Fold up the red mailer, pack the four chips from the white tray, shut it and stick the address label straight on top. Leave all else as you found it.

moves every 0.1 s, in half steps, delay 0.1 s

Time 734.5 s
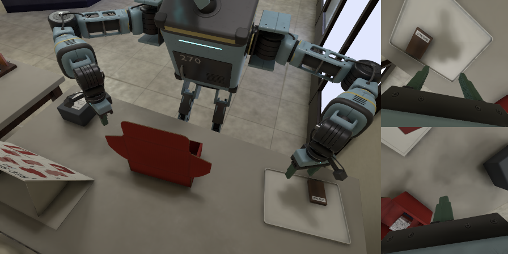C549 R425660397500600500433500574000e387600463 L604665346500600500401500487072e650606405

L602506482500532500500
L595514481498530499500
L565546487498530499500
L535572492500530500500
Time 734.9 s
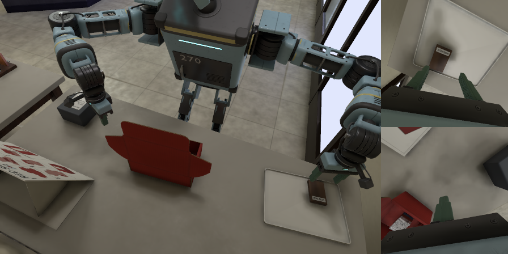C549 R425660397500600500433500574000e387600463 L625667342500600500400500509072e655605412

L512556496500520500500
hold
hold
L499500502
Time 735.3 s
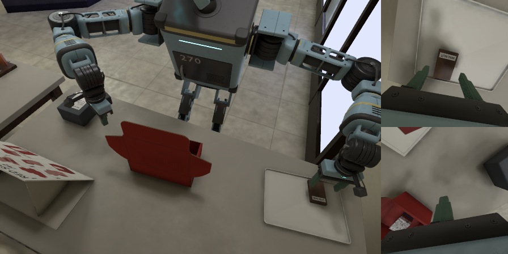C549 R425660396500600500433500574000e387600463 L628677341500600500402500521072e654607412

L500506500e501492498
L500528500500504500500
L500548500500508500500
L503552503501506498500
